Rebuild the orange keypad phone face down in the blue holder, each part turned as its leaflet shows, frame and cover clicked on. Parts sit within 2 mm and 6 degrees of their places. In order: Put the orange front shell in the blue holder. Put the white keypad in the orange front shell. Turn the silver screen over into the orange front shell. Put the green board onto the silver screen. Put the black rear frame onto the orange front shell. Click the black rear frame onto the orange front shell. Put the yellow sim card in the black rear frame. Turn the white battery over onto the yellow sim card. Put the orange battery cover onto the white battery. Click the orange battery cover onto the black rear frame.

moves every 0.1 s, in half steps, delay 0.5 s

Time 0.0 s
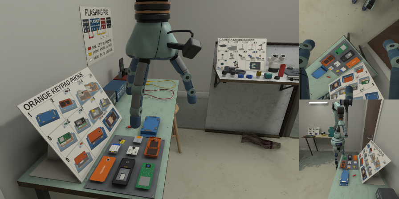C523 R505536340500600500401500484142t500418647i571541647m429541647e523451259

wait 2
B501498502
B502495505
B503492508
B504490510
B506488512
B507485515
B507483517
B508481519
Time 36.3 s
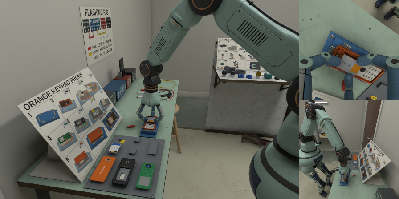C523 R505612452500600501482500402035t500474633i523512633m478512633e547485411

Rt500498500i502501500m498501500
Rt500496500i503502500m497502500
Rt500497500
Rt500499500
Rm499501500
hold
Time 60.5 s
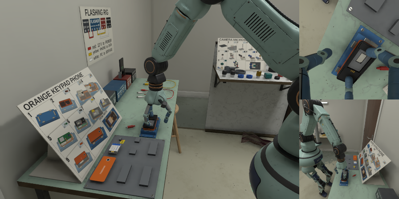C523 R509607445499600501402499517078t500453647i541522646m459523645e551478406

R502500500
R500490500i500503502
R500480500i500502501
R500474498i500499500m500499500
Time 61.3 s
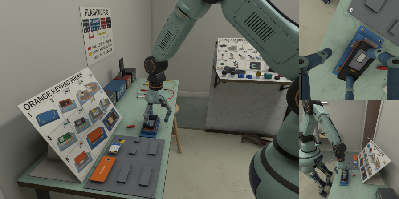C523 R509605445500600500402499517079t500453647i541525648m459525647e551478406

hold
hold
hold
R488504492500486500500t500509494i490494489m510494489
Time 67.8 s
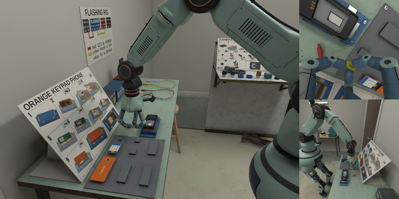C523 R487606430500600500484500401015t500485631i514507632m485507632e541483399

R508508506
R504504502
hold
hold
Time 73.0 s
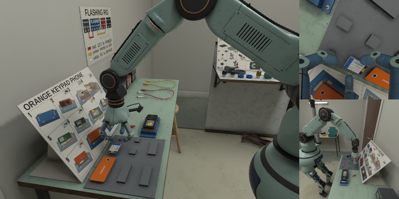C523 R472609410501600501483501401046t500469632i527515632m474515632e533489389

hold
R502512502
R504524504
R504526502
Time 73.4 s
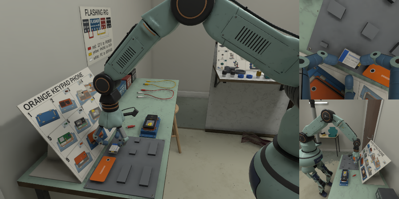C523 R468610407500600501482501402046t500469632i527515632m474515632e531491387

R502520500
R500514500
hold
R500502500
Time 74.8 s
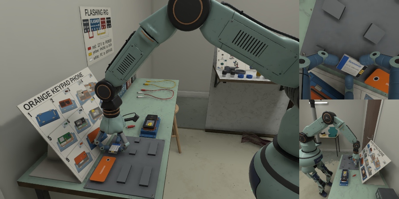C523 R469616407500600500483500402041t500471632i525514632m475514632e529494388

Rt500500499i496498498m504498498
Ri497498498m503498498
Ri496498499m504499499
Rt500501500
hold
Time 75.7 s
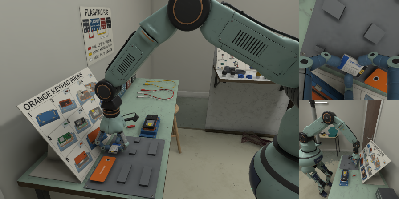C523 R469616407500600500483500402036t500475632i524513633m477512633e529494388

R500476500498506500500
R504470504498524500500
R508466508500542500500
R515468517500558500500
R523472525500568500500
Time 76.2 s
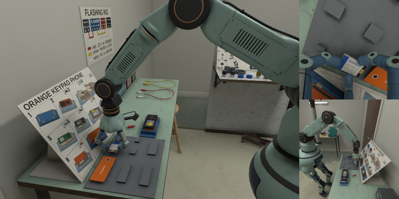C523 R469614407500600500482500402036t500475632i523512633m477512633e529493388

R533482533500574500500
R539490539500580498500
R541496543500588498500
R541496543500592500500
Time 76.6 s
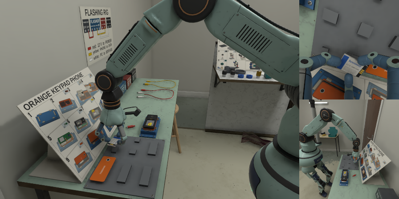C523 R470608408500600500461500408036t500475632i523512633m477512633e532489388

R541498541500594500500
R543498541500598498500
R543498543502598498500
R543498543502600500500
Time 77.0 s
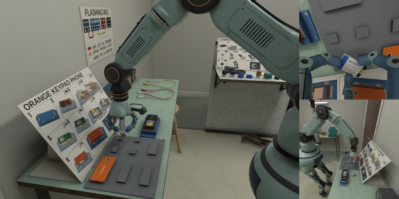C523 R477604416500600500416500445036t500475632i523512633m477512633e537484391

R541498541500598500500
R539498539500596500500
R535500535500590500500
R531500531500588500500i496500498
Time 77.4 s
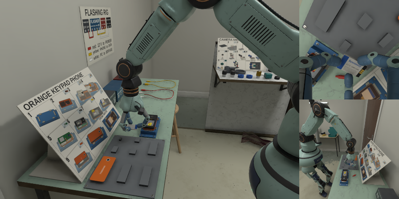C523 R486604425500600500401500515036t500475632i523512633m477512633e541481395

R527500529502582498500
R525502525502576498500
R521506521500568500500
R516508515500556500500
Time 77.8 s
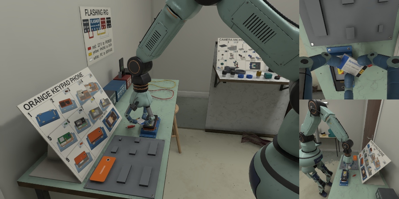C523 R495603434500600500437500577036t500475632i523512633m477512633e545479400

R510510510500540500500
R504508504500522500500
R502506502500510500500
R500504500
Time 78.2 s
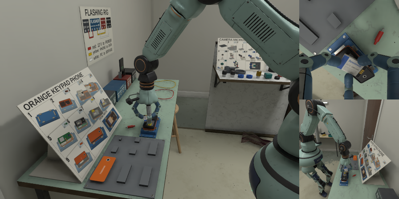C523 R501604440500600500492500600036t500475632i523513633m477512633e548479403

hold
hold
hold
R500508502
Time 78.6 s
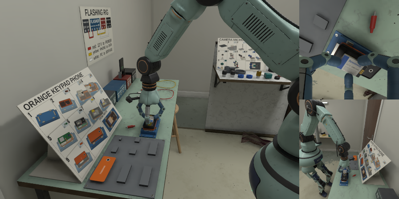C523 R503606442500600500517500598036t500475632i523513633m477512633e548479404

R500516502500498500500
R500516502
R500514502
R500508500
R500504500
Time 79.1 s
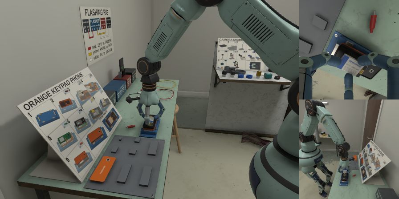C523 R503606442500600500518500598036t500475632i523513633m477512633e548480405

hold
hold
hold
Ri498500499m502500499
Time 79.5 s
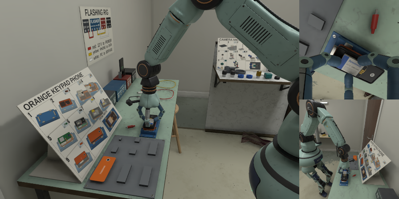C523 R503610442500600500517500598036t500475632i523513633m477512633e547482406

Ri499500500m501500500
Rt500498500i502501500m498501500
Rt500497500
Rm498501500
Rt500498500m499501500
R500494500i500501500
R500482500
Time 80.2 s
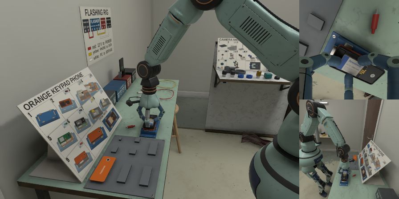C523 R503610442500600500517500598036t500475632i524513633m477512633e547482406

R502474500m500501500
R502476500
R500482500
R498490500
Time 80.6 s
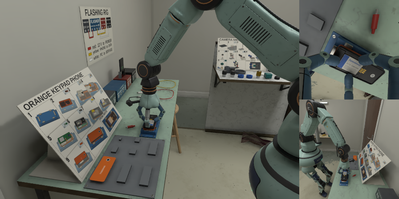C523 R503610442500600500517500598041t500472632i525514633m475514633e547482406

R500496500
hold
hold
hold
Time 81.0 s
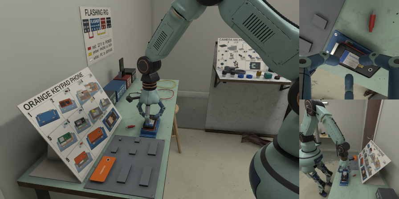C523 R503605442500600500517500598041t500471632i525515633m475514633e549479405

R492502488500480500500t500495504i509505508m491505508
R483502477500458500500t500491508
R477502467500446500500t500491508
R473502461500440500500t500494505
R468504453500432500500t500495503
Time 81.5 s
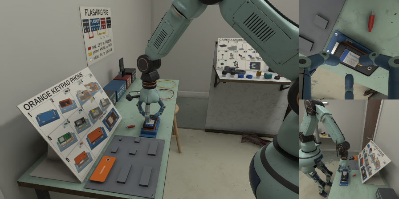C523 R503604442500600500517500598041t500471632i525515633m475514633e549478404

R462506445500426500500t500499500
R460506441500422500500
R458504439498416500500
R458504439498414500500
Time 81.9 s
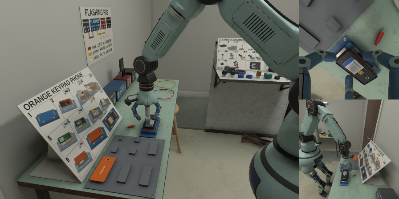C523 R499604437500600500486500599060t500463640i533519640m467519641e548479402

R458504439500412502500
R456506439500408502500
R456506439498408500500
R458506439498410500500
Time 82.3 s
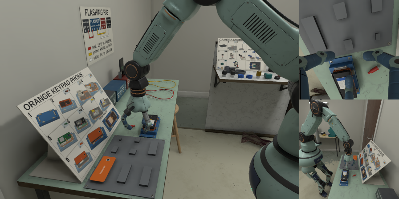C523 R491605425501600501434500575062t500461641i534519641m466519641e543479397

R458504439500410500500
R458504439500410500500
R460506443498414500500
R466506451498418502500
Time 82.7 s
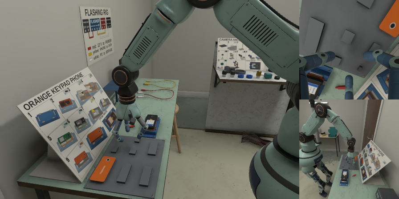C523 R482606411500600500401500516062t500461641i534519641m466519641e539481390

R471508457500424502500
R475508463500430500500
R479508469500436500500
R485506477500444500500
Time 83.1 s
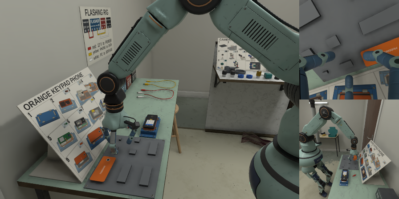C523 R472607398500600500413500451062t500461641i534519641m466519641e534485384

R488504486500454500500
R494504492500472500500
hold
hold
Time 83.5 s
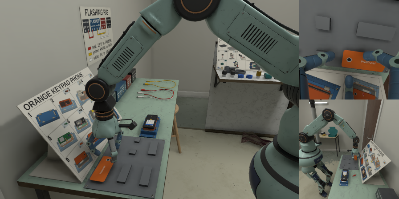C523 R466609389500600500453500412062t500461641i534519641m466519641e530488379

R500500500
hold
hold
R500514502498498500500
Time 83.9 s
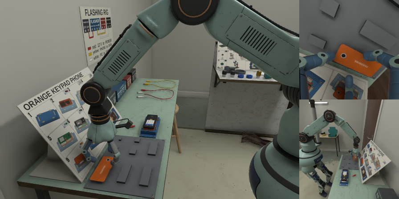C523 R464610386500600500479500402062t500461641i534519641m466519641e529490377

R502526504498496500500
R502526504
R500520502
R500512500
R500506500
hold
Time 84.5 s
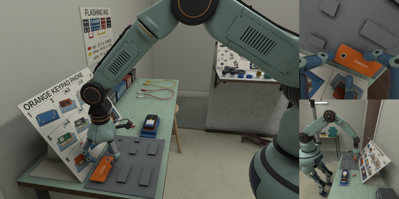C523 R464611386500600500480500402062t500461641i534519641m466519641e528491377

hold
hold
Rt500506497i490494492m510494492
Rt500512492
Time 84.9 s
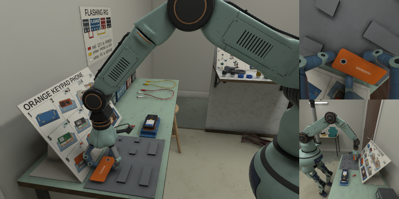C523 R464616386500600499481499402062t500461641i534519641m466519641e527493378

Ri494497496m506497496
Rt500504499i500501502m499501502
Rt500496503i498500501m501501501
hold
Ri498499498m502500499
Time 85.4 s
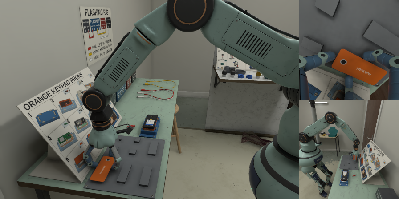C523 R464616386500600499481500402058t500462640i532518639m468518640e527494378

Rt500500499m502499498
Ri497499497m503499498
Rm503499498
Rt500501499
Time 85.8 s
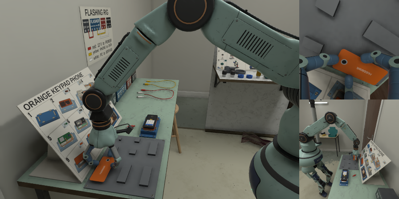C523 R464616387500600500481500402049t500469636i529516637m471516637e527493378

Rm503499498
hold
Rt500501499i496499498
hold
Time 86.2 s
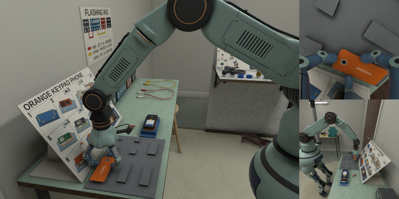C523 R464616386500600499481500402051t500466637i529516636m471516636e527494378

Rt500501499m504499498
R500498500
R500486500
R500472502i496499498
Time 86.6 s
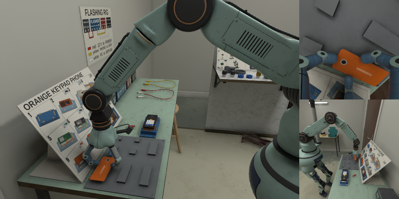C523 R464616386500600499481500402050t500467636i529516635m471516635e527494378

R506456510
R515448523502498500500
R530458547
R544474571502500500500
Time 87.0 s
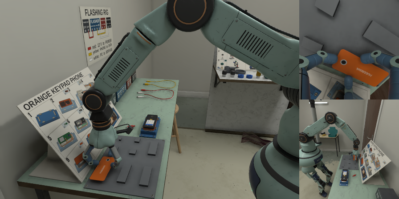C523 R464616386500600499481500402050t500467635i529516634m471515634e527493378

R551488588
R553496590502500498500
R555500590504500498500
R553498590504500498500
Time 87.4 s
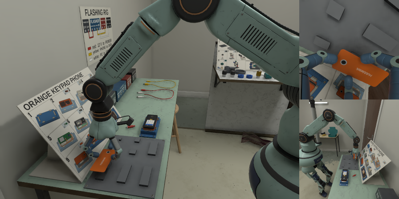C523 R466607389500600500481500402050t500467635i529516634m471515634e531488379

R553498590504500498500
R555498588504500498500
R555498590
R553498590504500500500
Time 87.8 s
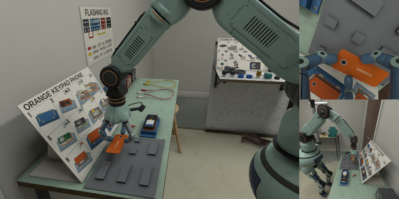C523 R476604406500600501481501402050t500467635i529516634m471515634e537482386

R551498586504500498500
R549498580504498498500
R540502567
R532504555504500500500
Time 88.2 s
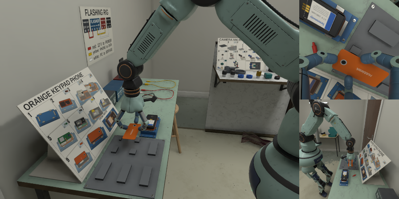C523 R488603426501600503481504402050t500467635i529516634m471515634e542480395

R523510537
R513514520
R506512508
R500506502
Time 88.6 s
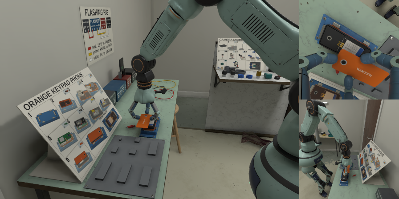C523 R499603445501600506482506402050t500467635i529516634m471515634e548480404

R500502500
hold
hold
hold
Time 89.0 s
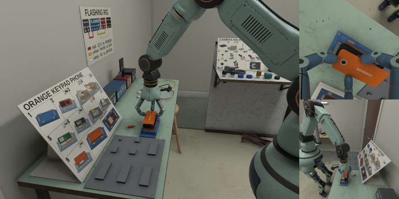C523 R505605454501600507482507402050t500467635i529516634m471515634e549481408

R500508502498502502500
R502514502496502504500
R502516502
R500512500498502502500
R500508500
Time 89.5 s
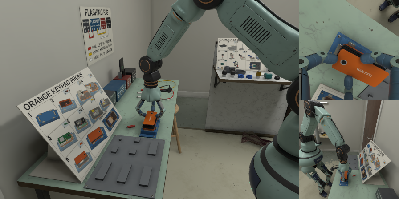C523 R505606454501600507482507402050t500467635i529516634m471515634e549481408

R500504500
R500502500
R500502500t500502499m504499498
hold
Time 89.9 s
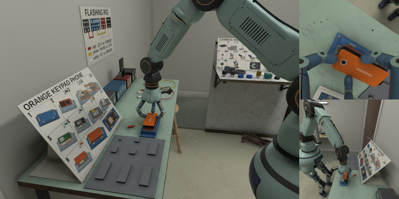C523 R505608455499600505481505402050t500467635i529516634m471515634e549483410

hold
Rt500501500i497499499m504499499
Rt500499502i499501502m501501502
Rt500497504i503503505m498503505
Rt500496504i504503506m497503505
Ri505504506m496504505
Rt500498501i505504505m497503503
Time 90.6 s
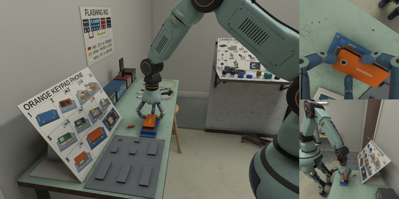C523 R505609454499600505480505402050t500467635i529516633m471516634e549483410

Ri506505505
Ri507505505m500500499
Ri507506505m501499499
Ri508506505
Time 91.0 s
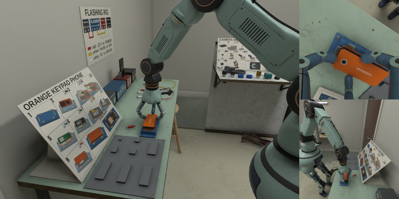C523 R505609455499600505480505402054t500464638i529516636m469517638e549483410

R500504498500500500500i508507505
R500498498496500500500i509507505
R502492498494500500500i509507504
R500486502494500500500i500500499
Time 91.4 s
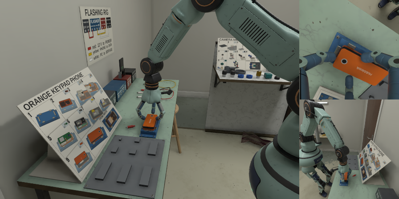C523 R505608455499600505481504402057t500463639i530516638m466520640e549483410

R500488502i496497497
R500494500i495496497
hold
hold
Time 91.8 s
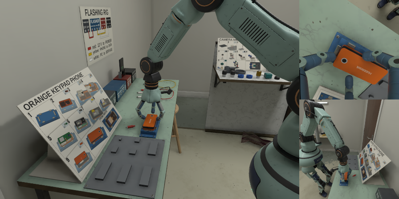C523 R505608454500600503481503402062t500462639i535521642m467519639e549483410

hold
R498500494t500506496i489494493m510494493
R496502486t500511493
R497504482t500510494i491495494m509495494
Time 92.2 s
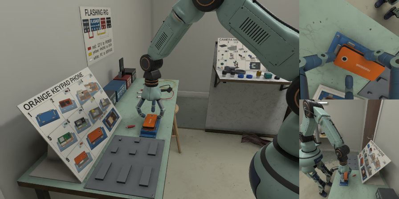C523 R505606454500600500481500402061t500462639i534520640m467519639e550483411

R497504480500498500500t500506497i494497498m506497498
R497504482t500503499
R497502484t500503500
R496502488t500495501i497498498m503498498
R498502492t500502500i500499500m500499500
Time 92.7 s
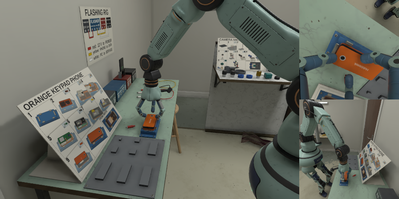C523 R505606453500600500481500402045t500468636i526515635m474515635e549482410

R498502494
hold
hold
Rm500501500
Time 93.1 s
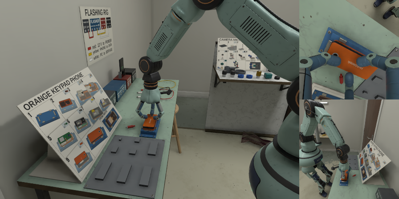C523 R504607449500600500482500402032t500475633i520512633m480512633e549482408

R500500500500498500500
hold
hold
R500508500
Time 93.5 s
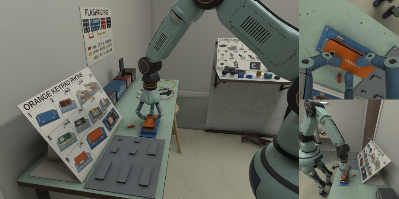C523 R504607448500600500482500402030t500476633i520511633m480511632e548482407

R502514502
R500514502
R500512500
R500512498
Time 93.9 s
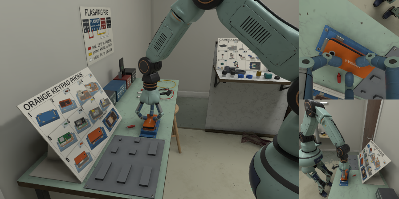C523 R504607448500600500483500402030t500477633i520511633m480512632e548482407

R500514498
R500516500i500501501
R500518500498500498500m500500501
Ri500501501
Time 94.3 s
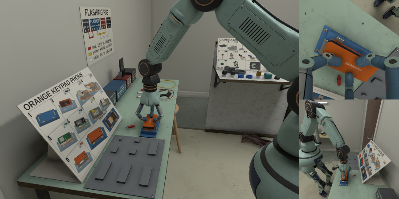C523 R504609448500600500483500402030t500477633i520511632m480512632e548483408

R500514498t500502500i497499500m503498500
R500510498t500504499i494497498m505497498
R500504498t500505498i493496497m507496497
R500496500t500504499m505497498
